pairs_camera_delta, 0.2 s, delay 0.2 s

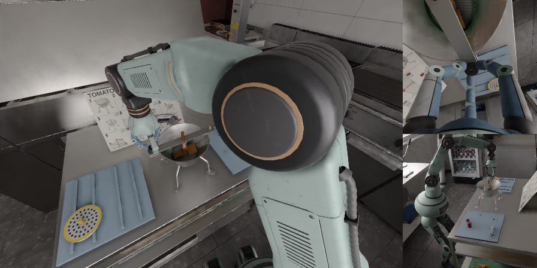R -175 43 545, 0 71 71, -44 63 -63, 20, tips 0 -15 146, 18 10 146, -15 11 146. Base. Camera 632, 0 -70 -71

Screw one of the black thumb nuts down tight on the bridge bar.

position x=+3 y=+0 z=+1 rotation rx=+0.2 ry=+38.3 rz=+38.2 grip=-15 thumb thumb_x=+0 thumb_y=+12 thumb_z=-6 index index_x=-20 index_y=-12 index_z=-12 middle middle_x=+18 middle_y=-12 middle_z=-11
